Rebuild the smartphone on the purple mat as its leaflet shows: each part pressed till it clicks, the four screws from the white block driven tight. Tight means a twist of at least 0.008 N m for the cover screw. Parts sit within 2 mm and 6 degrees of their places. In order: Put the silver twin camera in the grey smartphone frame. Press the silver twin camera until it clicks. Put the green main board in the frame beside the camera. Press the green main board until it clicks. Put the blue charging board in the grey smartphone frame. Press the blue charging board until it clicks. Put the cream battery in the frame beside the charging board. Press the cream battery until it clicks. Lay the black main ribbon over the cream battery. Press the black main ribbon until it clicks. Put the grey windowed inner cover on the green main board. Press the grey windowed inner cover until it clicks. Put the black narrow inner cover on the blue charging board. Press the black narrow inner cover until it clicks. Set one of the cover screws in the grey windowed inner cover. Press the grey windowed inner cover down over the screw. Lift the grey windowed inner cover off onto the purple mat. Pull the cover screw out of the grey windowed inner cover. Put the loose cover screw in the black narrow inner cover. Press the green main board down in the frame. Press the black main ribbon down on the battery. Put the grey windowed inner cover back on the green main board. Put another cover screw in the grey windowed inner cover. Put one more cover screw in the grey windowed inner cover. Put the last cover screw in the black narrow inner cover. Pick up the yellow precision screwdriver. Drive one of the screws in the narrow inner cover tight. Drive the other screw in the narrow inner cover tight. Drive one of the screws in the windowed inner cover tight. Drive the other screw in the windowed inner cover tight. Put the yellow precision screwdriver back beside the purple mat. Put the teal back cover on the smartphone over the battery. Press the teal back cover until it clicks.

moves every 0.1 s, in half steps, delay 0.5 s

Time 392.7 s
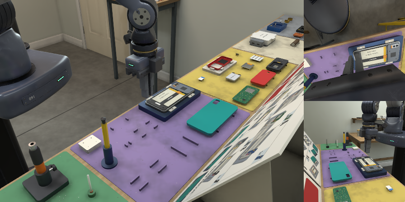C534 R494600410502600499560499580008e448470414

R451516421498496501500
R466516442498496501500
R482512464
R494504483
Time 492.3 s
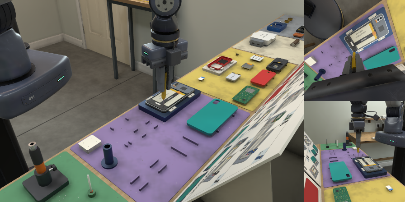C534 R508591404500600500588500548011e450471412

R496502501500614500500
R496502501500616500500
R496502501500606500500
R498502501500566500500
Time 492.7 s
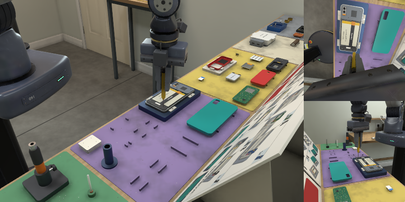C534 R508591404500600500593500463011e449471412

R498502501
hold
R498502501500500500500
hold
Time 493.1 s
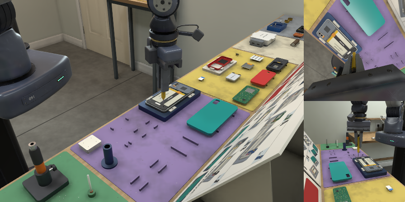C534 R507591405500600500531500405011e449471412

hold
R498498501
R498496501500490500500
R497496499500450500500
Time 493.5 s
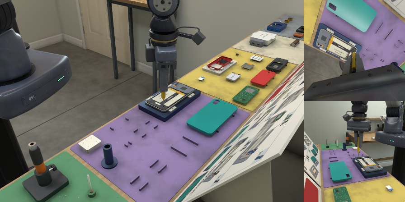C534 R507591405500600500512500401011e449471412

R497498497500408500500
R499498496500390500500
R499498498500384500500
R499498498500384500500
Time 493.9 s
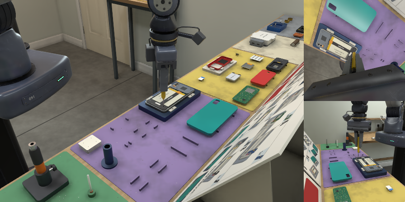C534 R507591405500600500513500401011e449471412

R499500498500386500500
R499500498500386500500
R500498500501384502500
R500498500501386502500
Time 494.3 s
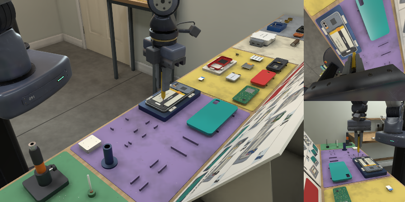C534 R507590405500600500573500431011e449471412

R502498499500386500500
R502498499500386500500
R500498500500386500500
R499500503500384500500
